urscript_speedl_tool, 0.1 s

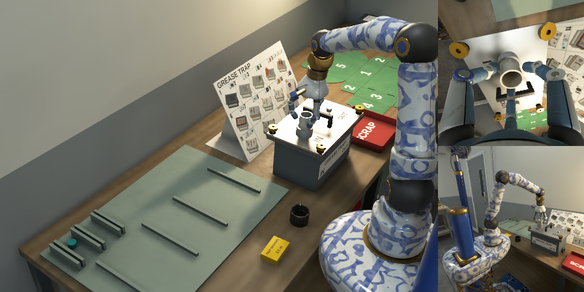R 260 824 1286, -9 99 7, -22 -9 97, 47, tips 0 -31 147, 27 15 147, -27 16 147. Base. Camera 1057, 0 59 81, 100 1 0

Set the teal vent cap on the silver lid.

speedl(in_tool([0.002, 0.003, -0.030, 0.00, 0.00, 0.00]), a=5)
rq_move(165)
set_thumb([0.000, -0.015, 0.005])
set_index([0.024, 0.007, 0.001])
set_middle([-0.021, 0.015, 0.001])
set_base([0.000, 0.000, 0.00])
